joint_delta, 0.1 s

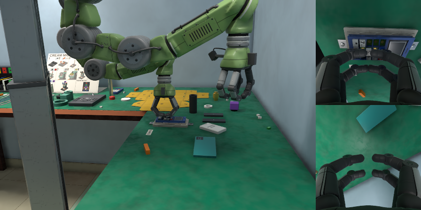R joints 32 -7 73 52 106 164 47, 450 -429 200, 0 0 -100, 90 44 0, 14, tips 18 -15 130, 18 15 130, -18 14 130, -18 -14 130. L joints -32 -14 40 78 56 -129 -130, 382 -33 35, -7 -14 -99, 87 -50 1, 5, tips 18 11 131, 18 -10 131, -18 -6 129, -18 7 129. Torso joints 706. Base. Camera -1 -1049 398, 32 91 -27, 94 -34 -3

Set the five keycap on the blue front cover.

R500500500500500500500501t500499500i500500500m500500500r500500500 L500502492499492511492495t500496498i500505498m500502499r500497498 B500500500
